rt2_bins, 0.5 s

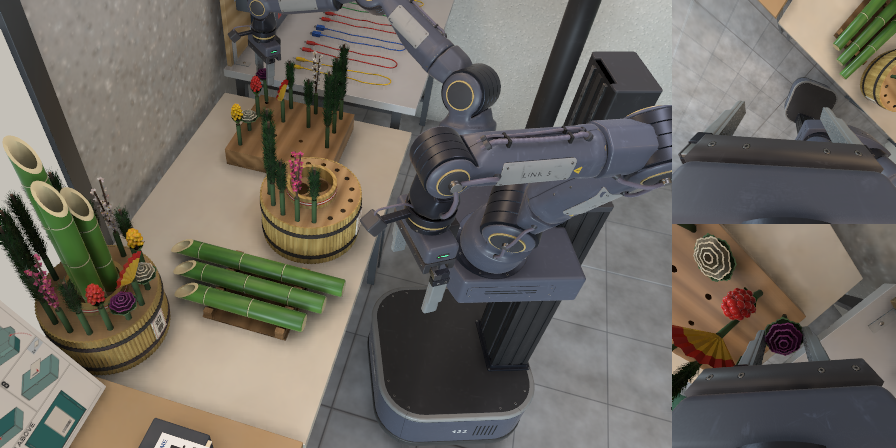R 563 -538 154, 3 2 -100, 50 -87 0, 51. L 296 402 433, 3 1 -100, 26 -97 0, 110. Base. Camera 465 936 1142, -6 -67 -74, -100 5 3

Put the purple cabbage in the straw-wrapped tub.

0 125 135 213 128 128 115 143 128 128 128 128 128 128 0 128 128 128
